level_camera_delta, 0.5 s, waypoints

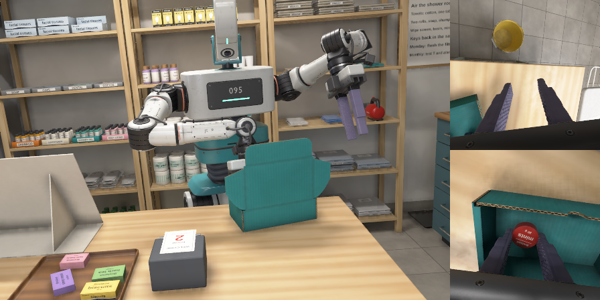R 60 475 1147, 6 97 -23, 97 0 25, 44. L 332 233 1063, 11 91 -39, 24 -41 -88, 46. Base. Camera 497, -2 23 97, 100 7 0

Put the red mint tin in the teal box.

R500500500500500500515 L501500500 B499500500
